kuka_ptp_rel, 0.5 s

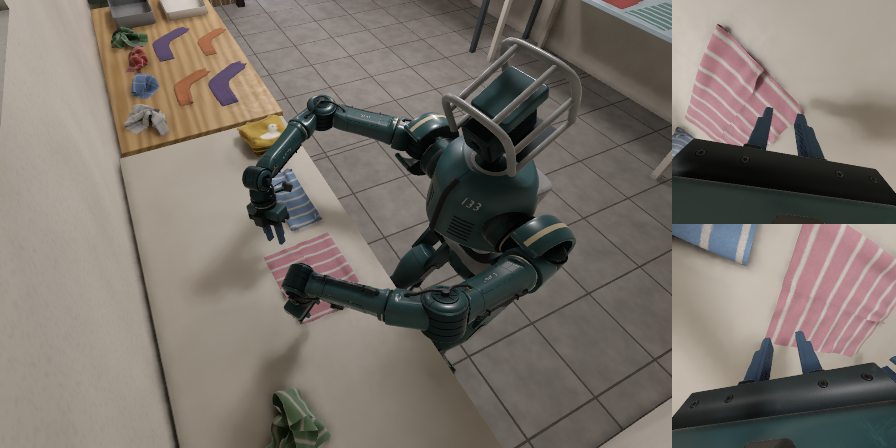R joints 99 46 -104 82 -70 79 -2, 524 -235 942, -5 23 -97, -56 80 22, 32. L joints 102 10 -112 65 123 -77 -14, 522 18 943, -17 -16 -97, 86 46 -23, 31. Torso joints 368. Base. Camera 693 488 1879, -29 -57 -77, -90 44 1

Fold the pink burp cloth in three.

R: PTP_REL {A1 -1.11, A2 -6.62, A3 -1.99, A4 -6.48, A5 -3.62, A6 2.16, A7 -3.75}
R: GRIP(35.3)
L: PTP_REL {A1 0.57, A2 -2.55, A3 -2.98, A4 0.75, A5 -4.10, A6 4.28, A7 10.05}
L: GRIP(34.2)
